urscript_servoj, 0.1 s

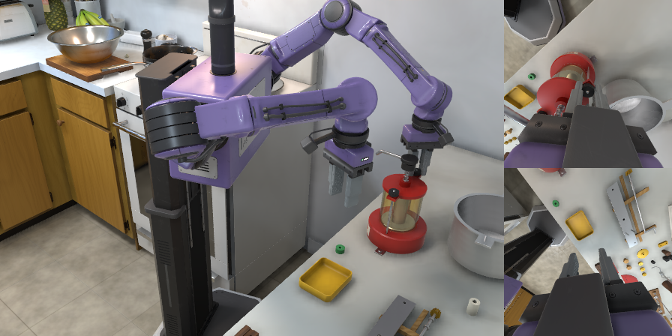R joints 154 55 43 117 90 104 144, 419 -248 1100, 0 0 -100, 76 -65 0, 41. L joints 134 3 32 79 -7 -74 170, 559 79 1004, 0 -1 -100, 91 42 0, 22. Torso joints 744. Base. Camera 528 -1101 1662, -29 81 -51, 94 34 0
servoj([2.6902, 0.9645, 0.7579, 2.0406, 1.5744, 1.8192, 2.5137]) # right
rq_move(145) # right
servoj([2.3352, 0.0528, 0.5548, 1.3839, -0.1158, -1.2888, 2.9624]) # left
rq_move(195) # left
set_torso([0.744])
set_base([0.000, 0.000, 0.0000])

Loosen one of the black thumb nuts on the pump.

servoj([2.6891, 0.9650, 0.7578, 2.0422, 1.5740, 1.8172, 2.5157]) # right
servoj([2.3368, 0.0420, 0.5458, 1.3804, -0.1058, -1.2932, 2.9428]) # left
rq_move(167) # left
set_base([0.000, 0.000, -0.0001])
